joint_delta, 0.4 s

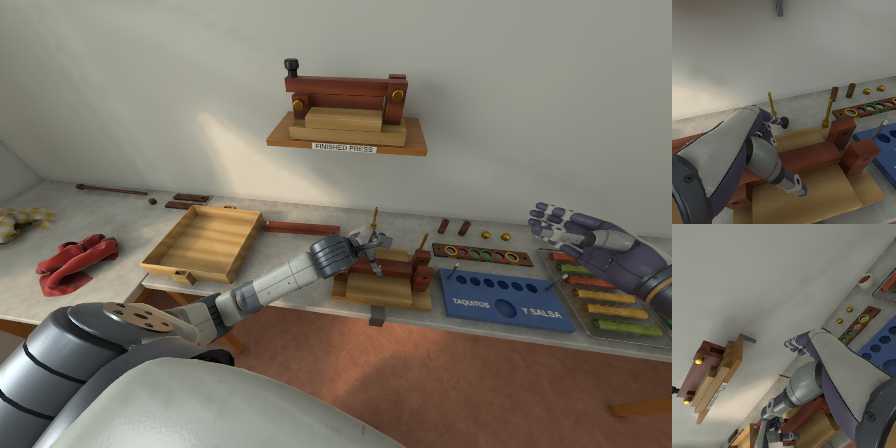R joints 19 30 5 130 -119 68 -89, 521 -162 368, 26 96 -9, 92 -27 -27, 96, tips 15 -12 123, 21 106 124, 4 106 125, -13 107 122, -28 104 102. L joints 17 28 -35 128 5 -77 79, 512 92 134, 29 -46 -84, -92 -37 -11, 71, tips 15 12 123, 16 -106 124, 6 -44 79, -10 -40 66, -21 -38 60. Torso joints 781. Base. Head 26 46. Camera 123 35 635, 63 30 -71, 43 -90 0

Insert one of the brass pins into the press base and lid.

R500500499500500500500500 L505503509491517508497481t500484502i500511502m500500496r500500500l501500500 B500500500
